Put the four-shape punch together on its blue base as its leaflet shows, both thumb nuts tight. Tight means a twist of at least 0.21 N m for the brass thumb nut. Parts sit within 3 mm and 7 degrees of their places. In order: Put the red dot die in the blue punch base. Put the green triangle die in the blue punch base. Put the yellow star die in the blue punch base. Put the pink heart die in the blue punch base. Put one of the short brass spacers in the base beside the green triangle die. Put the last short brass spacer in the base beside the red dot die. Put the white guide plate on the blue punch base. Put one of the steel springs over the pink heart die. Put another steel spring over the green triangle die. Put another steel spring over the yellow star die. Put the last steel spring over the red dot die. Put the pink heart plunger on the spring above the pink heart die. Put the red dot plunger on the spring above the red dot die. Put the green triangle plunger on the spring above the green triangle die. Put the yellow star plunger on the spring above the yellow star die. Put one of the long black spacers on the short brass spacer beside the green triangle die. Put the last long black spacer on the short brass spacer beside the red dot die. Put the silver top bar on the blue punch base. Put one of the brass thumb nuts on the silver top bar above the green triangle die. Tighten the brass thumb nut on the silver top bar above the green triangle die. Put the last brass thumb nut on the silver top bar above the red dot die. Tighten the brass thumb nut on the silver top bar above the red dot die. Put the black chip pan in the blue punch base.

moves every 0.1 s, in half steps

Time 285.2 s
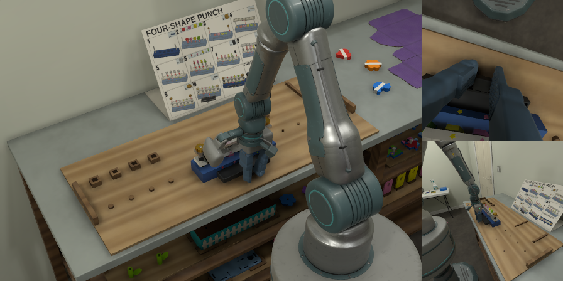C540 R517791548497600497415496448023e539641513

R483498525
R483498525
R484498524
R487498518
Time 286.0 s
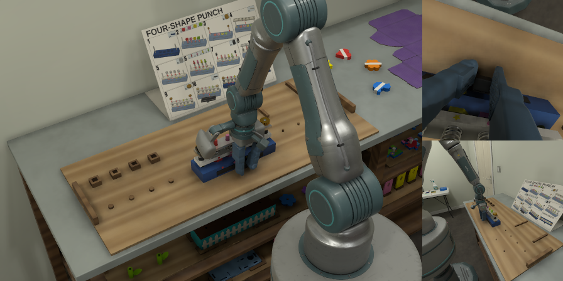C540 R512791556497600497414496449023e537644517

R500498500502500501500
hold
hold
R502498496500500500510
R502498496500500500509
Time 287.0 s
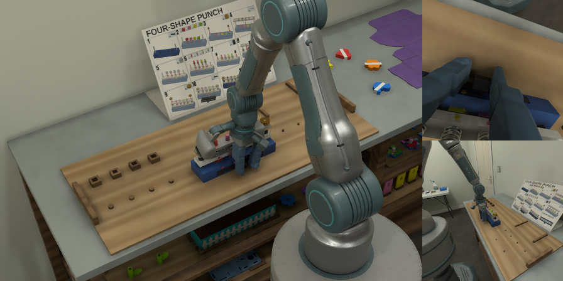C540 R512791556496600497414496449032e537644517

R501472494
R505452489500500500518
R512428484
R517412484
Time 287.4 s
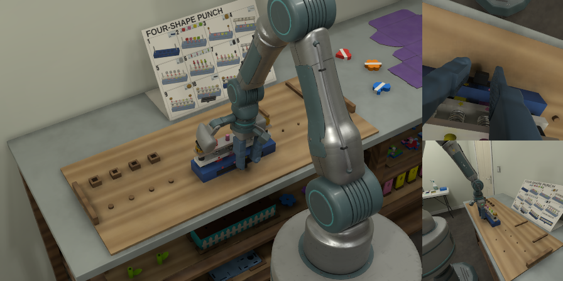C540 R513782554496600497414496449038e541639509

R518404484
R518404484
R518404486
R518408486
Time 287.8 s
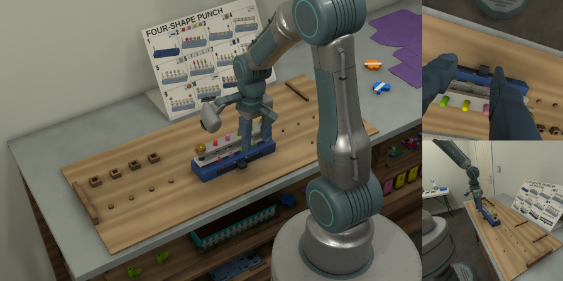C540 R516765552496600498414496449050e551632493

R514424489
R511446492
R507472495
R504488497
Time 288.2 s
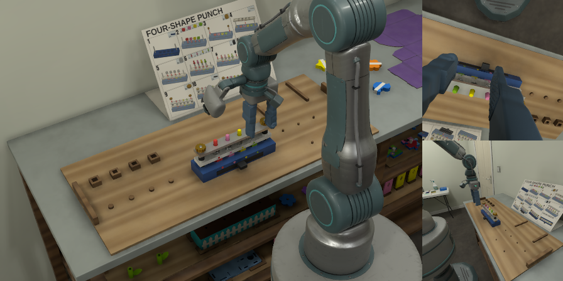C540 R519751550496600498414496449050e556630484

hold
hold
hold
hold
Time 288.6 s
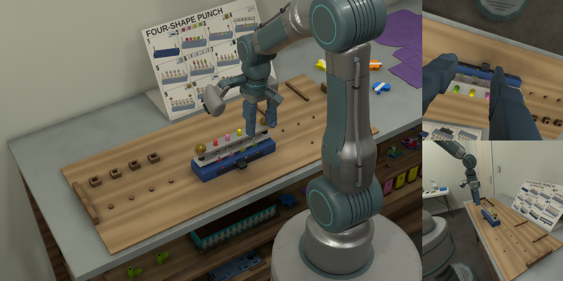C540 R519751550497600497414496449050e556630484

hold
hold
hold
hold
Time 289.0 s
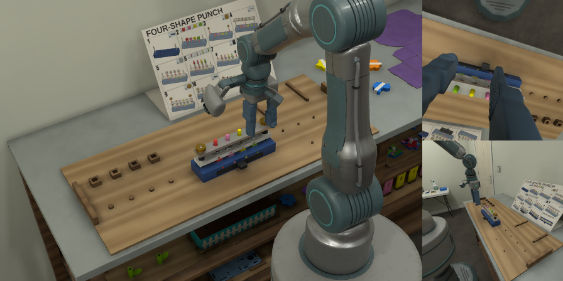C540 R519751550497600497414496449050e556630484

hold
hold
hold
hold
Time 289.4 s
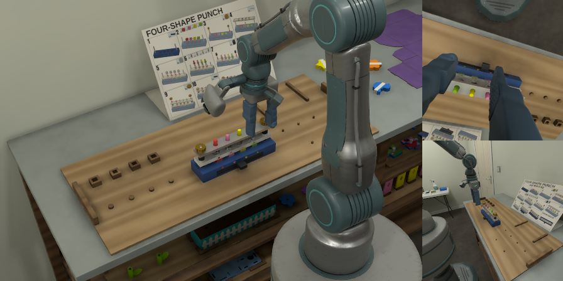C540 R519751550497600497414496449050e556630484

done
